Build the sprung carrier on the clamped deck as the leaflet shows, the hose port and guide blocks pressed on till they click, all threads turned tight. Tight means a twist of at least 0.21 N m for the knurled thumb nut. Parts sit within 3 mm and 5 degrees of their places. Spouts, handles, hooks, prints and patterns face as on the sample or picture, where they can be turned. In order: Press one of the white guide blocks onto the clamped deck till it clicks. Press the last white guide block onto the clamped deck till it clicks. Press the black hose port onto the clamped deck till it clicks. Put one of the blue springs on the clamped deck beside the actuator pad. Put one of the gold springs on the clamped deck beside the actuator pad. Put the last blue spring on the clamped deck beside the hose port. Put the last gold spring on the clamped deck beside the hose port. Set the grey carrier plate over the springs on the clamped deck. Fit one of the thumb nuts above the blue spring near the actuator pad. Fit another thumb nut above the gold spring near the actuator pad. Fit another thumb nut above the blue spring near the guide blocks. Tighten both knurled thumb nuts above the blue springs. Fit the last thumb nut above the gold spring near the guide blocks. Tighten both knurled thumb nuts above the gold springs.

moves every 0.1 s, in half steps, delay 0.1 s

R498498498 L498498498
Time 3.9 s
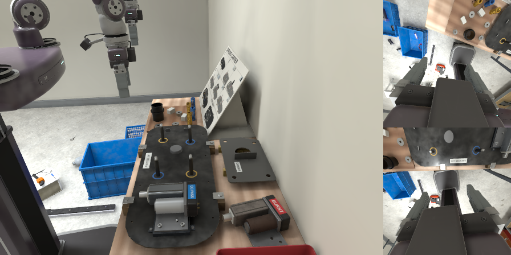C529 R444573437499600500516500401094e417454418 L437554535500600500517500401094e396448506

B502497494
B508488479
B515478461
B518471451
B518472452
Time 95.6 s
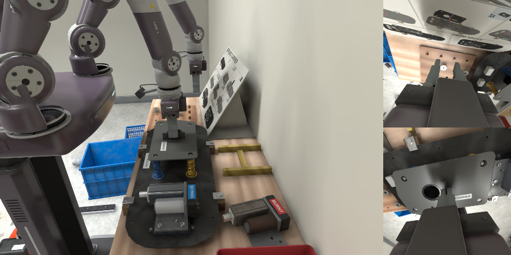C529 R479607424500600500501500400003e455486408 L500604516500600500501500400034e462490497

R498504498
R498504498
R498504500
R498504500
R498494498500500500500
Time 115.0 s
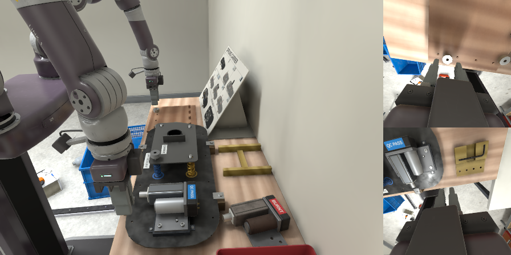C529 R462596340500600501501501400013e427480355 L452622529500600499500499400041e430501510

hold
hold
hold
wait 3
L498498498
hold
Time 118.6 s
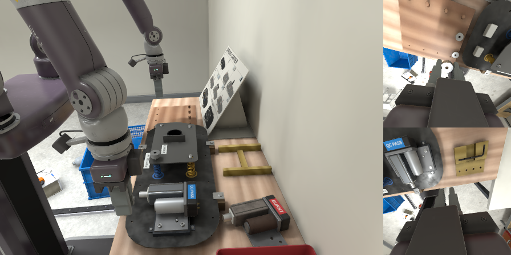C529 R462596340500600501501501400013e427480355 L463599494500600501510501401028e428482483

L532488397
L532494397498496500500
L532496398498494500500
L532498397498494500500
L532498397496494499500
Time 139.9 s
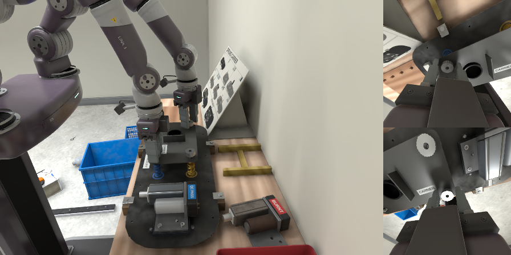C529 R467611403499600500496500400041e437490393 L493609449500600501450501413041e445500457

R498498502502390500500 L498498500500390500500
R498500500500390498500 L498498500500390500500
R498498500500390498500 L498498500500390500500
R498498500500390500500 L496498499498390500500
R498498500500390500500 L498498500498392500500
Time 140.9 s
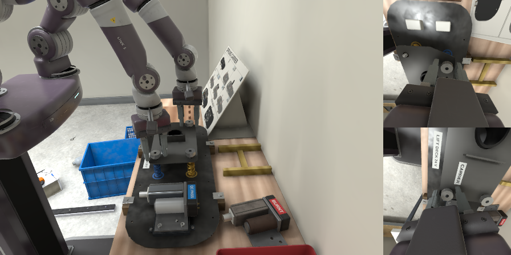C529 R467611403499600501589500545041e437490393 L492610449500600500600500497041e446501457

R498498500500390500500 L498498500500390500500
R498498500500390500500 L498498500500390500500
R498500500502390498500 L498498500500390500500
R498500500502408498500 L498500500502408500500
R498498500500450500500 L498498500502450500500
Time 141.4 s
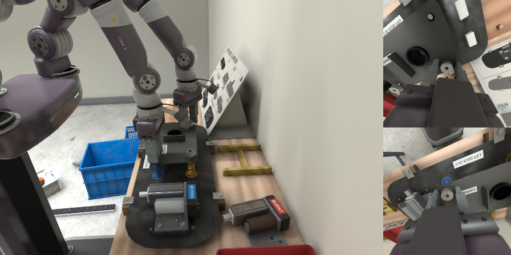C529 R467611403499600501508499600041e437490393 L492610449500600500554500584041e446501457

L498498500
hold
hold
R498498500500500500475 L498498500500500498475
hold
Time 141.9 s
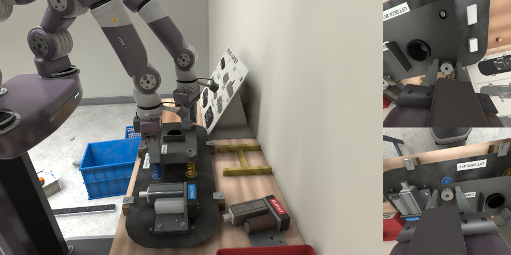C529 R467611403499600501495499600041e437490393 L492610449500600500543500590041e446501457

hold
hold
R498498500500518500500 L498498500500518500500
R498498500500560500500 L498498500500560500500
R498498500500596500500 L498498500500594500500
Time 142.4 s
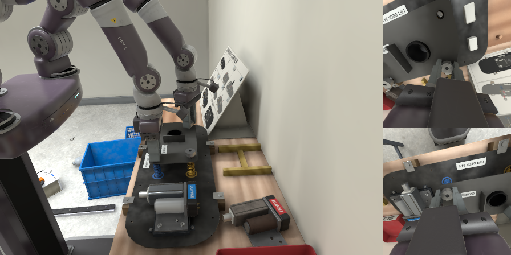C529 R467611403499600501500499600028e437490393 L492610448500600500547500588027e446501457

R498498500498608500500 L498498500500608500500
R498498502498608500500 L498498500500610500500
R498498502500610500500 L498498500500610500500
R498498502500610500500 L498498500500610500500
R500498502498610502500 L498498500500610500500
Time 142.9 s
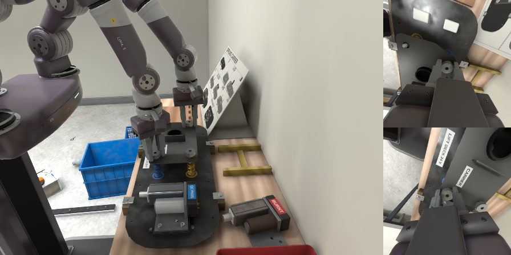C529 R467611403499600501588500548028e437490393 L492610448500600500600500501027e445501457

R500498502500610502500 L498498500500610500500
R500498502500610500500 L498498500500610500500
R500498502500612500500 L498498500500610500500
R500498502500610500500 L498498500500610500500
R500498502500610500500 L498498502500610500500
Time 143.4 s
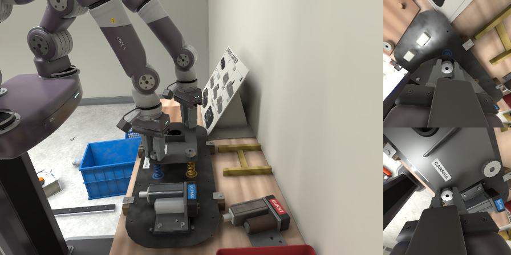C529 R466611403500600501586501448028e437490393 L492610448500600500552500414027e446501457

R500498502500610502500 L498498502500610500500
R500498502500610502500 L498498502500610500500
R500498500500610500500 L498498502500608500500
R500498500500610500500 L498498502500610500500
R500498500500610500500 L498498502500610500500
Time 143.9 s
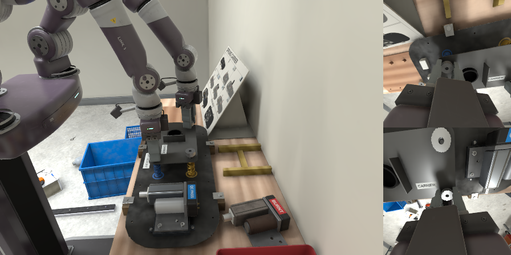C529 R466611403499600500499500400028e437490393 L492610448500600500453500412027e446501457

R500498500500610500500 L498498502500610500500
R500498500498610500500 L498498502500610500500
R500498500498610500500 L498498502500608500500
R500498500498610500500 L498498502500610500500
R500498500498610500500 L498498502500610500500
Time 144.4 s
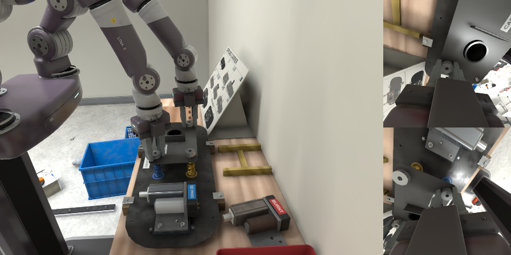C529 R466611403499600501413500450028e437491393 L492610448500600500400500495027e446501457

R500500500498610502500 L498498502500610500500
R500500500500610502500 L498498502500610500500
R500498500500610500500 L498498502500610500500
R500498500500610500500 L498498502500610500500
R498500500500610502500 L498498502500610500500
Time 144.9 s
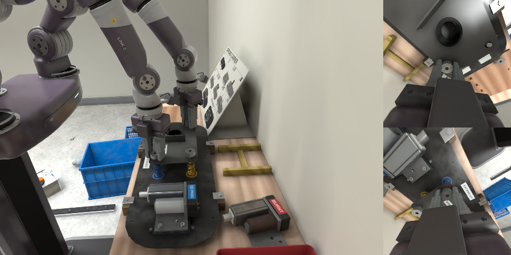C529 R467611403499600501413499549028e437491393 L492610448500600500445500584027e446501457

R498500500500592502500 L498498502500592500500
R498498500500550502500 L498498500500550500500
hold
hold
R498498500500500500513 L498498502500500500513
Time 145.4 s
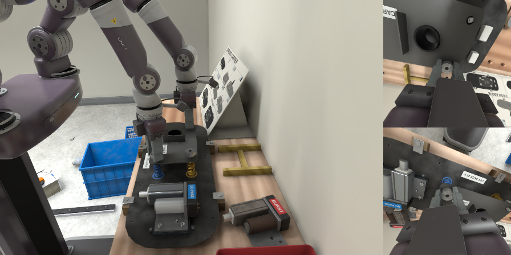C529 R467611403499600501450499587028e437491393 L492610448500600500495500600027e446501457

hold
L498498500
hold
R498500500500496500500 L498498500500496500500
R498500500500462500500 L498498500500462500500
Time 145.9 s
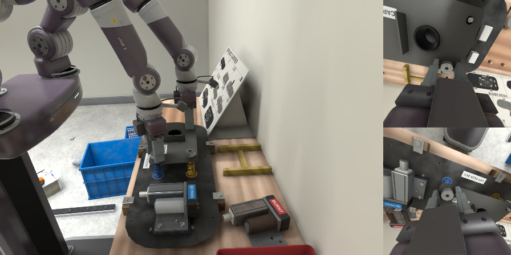C529 R467611403499600501450499587041e437491393 L492610448500600500495500600040e446501457

R498498500500420500500 L498498500500420500500
R498498502500396500500 L498498500500396500500
R498498502500390500500 L498498502500390500500
R498498500502390500500 L498498502500392500500
R498498500502390500500 L498498500500390500500
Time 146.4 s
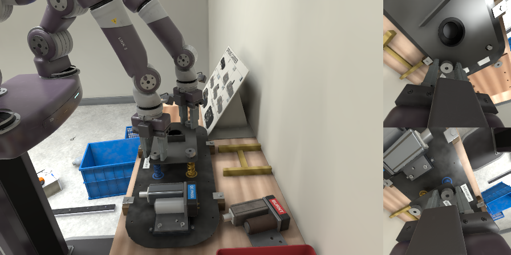C529 R467611403499600500406499533041e437491393 L492610449500600500431500573040e446501457

R498498500500392498500 L498498500502390500500
R498498500500390498500 L498498500502390500500
R498498500500390500500 L498498500500390500500
R498498500500390500500 L498500500500390500500
R498500500500390500500 L498500500500390500500
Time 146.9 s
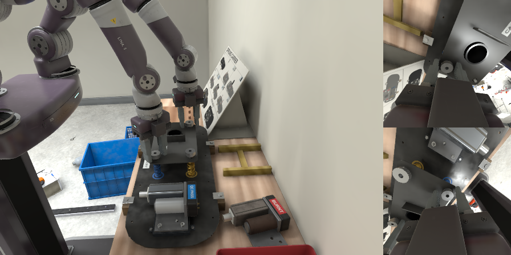C529 R467611403499600500430500428041e437491393 L492610449500600500405500468040e446501457

R498500500500390500500 L498498500500390500500
R500498500500390500500 L498498500500392500500
R498498500500390500500 L498498500500392500500
R498498500500390500500 L496498499500390500500
R498498502502392500500 L498498500500390500500
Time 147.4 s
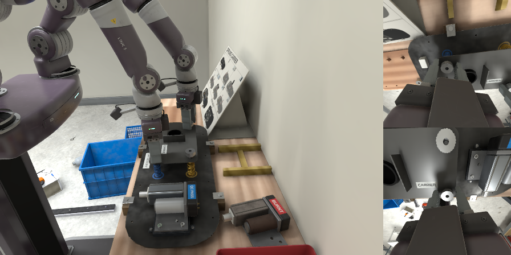C529 R467611403499600500517500401041e437491393 L492610448500600500469500405040e446501457

R498498502502392500500 L498498500500390500500
R498498500500390500500 L498498502500390500500
R498498500500390498500 L498498502500390500500
R498498500500390498500 L498498500500390500500
R498498500500390500500 L498498500500390500500
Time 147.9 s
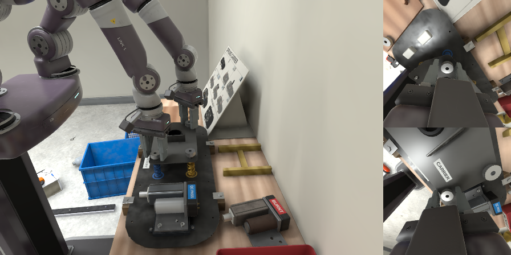C529 R467611403499600501596501473041e437491393 L492610449500600500573500432040e446501457

R498498500500390500500 L498498500500390500500
R498500500500390500500 L498498500500390500500
R498498500500390498500 L498498500500392500500
R498498500500390498500 L498498500500392498500
R498498500500390500500 L498498500500390498500
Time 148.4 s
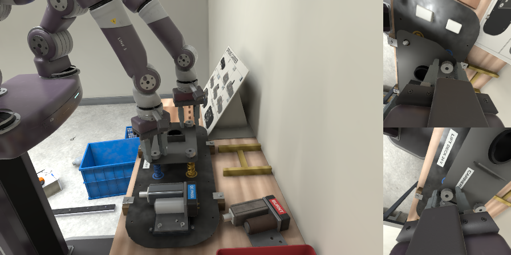C529 R467611403499600501572500569041e436491393 L492610448500600500596500528040e446501457

R498498500500390500500 L498498500500390500500
R498498500502394500500 L498498500500392500500
R498500500502428500500 L498498500500428500500
L498498500500472500500
R498498500
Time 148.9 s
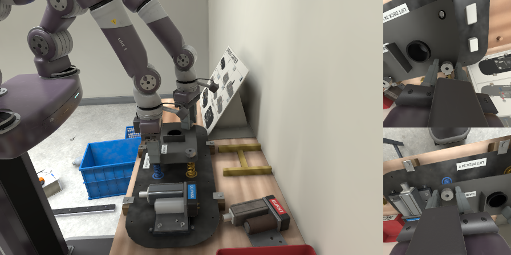C529 R467611403499600501497499600041e437491393 L492610448500600500543500590040e445501457

R498498500500500500500
hold
R498498500500500498475 L498498500500500500475
hold
hold
hold
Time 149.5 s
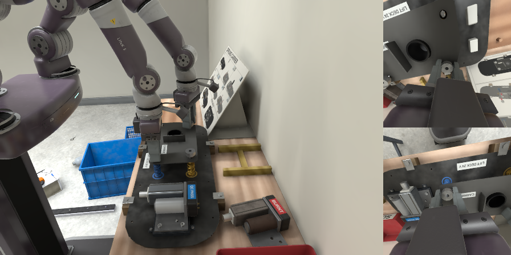C529 R467611403499600501496499600028e436491392 L492610448500600500542500591028e445501457

R498498500500504500500 L498498500500504500500
R498498500500538500500 L498498500500538500500
R498498500500580500500 L498498500500580500500
R498498502500604502500 L498498500500604500500
R498498502500610502500 L498498500500610500500
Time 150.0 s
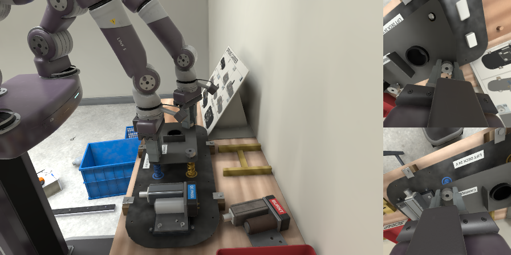C529 R467611403499600501526499597028e436491392 L492610448500600500567500574028e446501457

R498498502498610502500 L498498500500610500500
R498498502498610502500 L498498500500610500500
R498498502500610502500 L498498500500610500500
R500498502500610502500 L498498500498608500500
R500498502500610502500 L498498500498610500500
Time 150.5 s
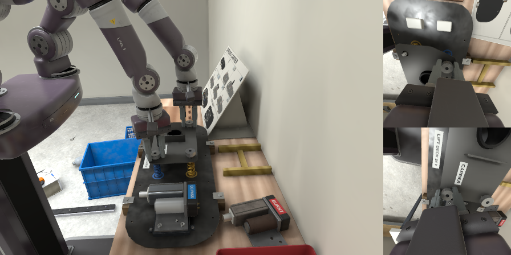C529 R467611403499600501596500527028e436491392 L492610449500600500598500480028e446501457

R500498502500610502500 L496500499500610500500
R500498502500610502500 L496500499500610500500
R500498502500610502500 L496500499500610500500
R500498502500610502500 L496500499500610500500
R500498502500610500500 L496500499500610500500
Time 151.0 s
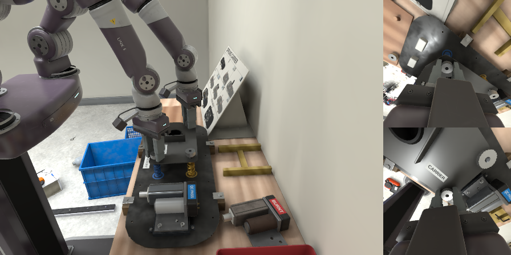C529 R466611403499600500573501431028e436491393 L492610448500600500533500406028e446501457

R502498502500610500500 L496500501500610500500
R502498500500610500500 L496500501498610500500
R502498500500610500500 L496500501500610500500
R502498500500610500500e510498502 L496500501500610500500e498502500
R502498500500610500500 L496500501500610500500
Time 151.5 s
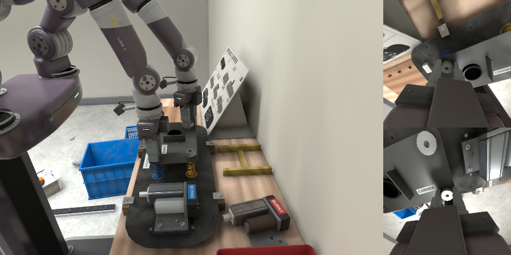C529 R466611403499600501488500401028e437491393 L492610448501600500444501417028e446501457

R502500500498610500500 L498500502500608500500
R500500500498610500500 L498500502500608500500
R500500498498610500500 L498500502500610500500
R500500498498610500500 L498500502500610500500
R500500498498612502500 L498500502500612500500
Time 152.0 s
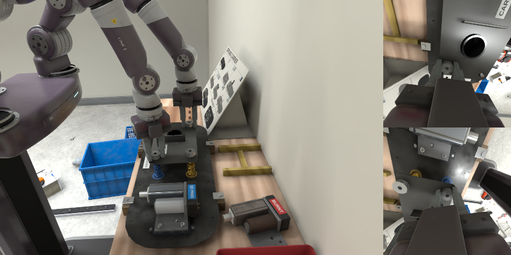C529 R466611403499600501405500469028e438491393 L492610448500600500401500515028e445501457

R500500498498610502500 L498500502500610500500
R498500500500610502500 L498500502500610500500
R498500500500610502500 L498500502500610500500
R498500500500606502500 L498500502500606500500
R498500500500572502500 L498500502500572498500
